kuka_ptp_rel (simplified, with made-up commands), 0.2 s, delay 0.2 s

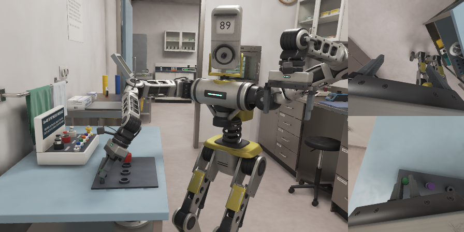R joints 93 18 -113 74 -116 63 87, 624 -128 848, 51 -18 -84, -32 -95 0, 15. L joints 5 119 15 104 124 -101 20, 325 397 1118, 0 0 -100, 0 -100 0, 110. Torso joints 358. Base. Camera 1135 682 1268, -72 -66 -21, -68 74 3

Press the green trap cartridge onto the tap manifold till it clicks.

R: PTP_REL {A1 2.72, A2 6.21, A3 0.12, A4 5.70, A5 0.09, A6 2.07, A7 0.46}
R: GRIP(0.2)
L: PTP_REL {A1 0.05, A2 -0.09, A3 -0.07, A4 -0.04, A5 -0.07, A6 -0.03, A7 -0.07}
